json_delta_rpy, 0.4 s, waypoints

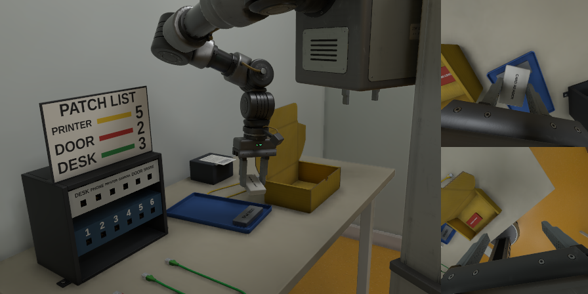R 458 -305 290, 0 0 -100, 0 -100 0, 110. L 393 129 115, -2 10 -99, 4 99 10, 48. Base. Camera -513 625 501, 88 -39 -27, -42 -91 -4

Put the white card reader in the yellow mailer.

{"right": {"position": {"x": -0.2, "y": -0.2, "z": 0.0}}, "left": {"position": {"x": -10.4, "y": -94.3, "z": 20.0}, "rotation": {"roll": -7.8, "pitch": -2.4, "yaw": 40.0}, "grip": 0.38}, "base": {"forward": 0.4, "left": 0.0, "turn_left": 0.0}}
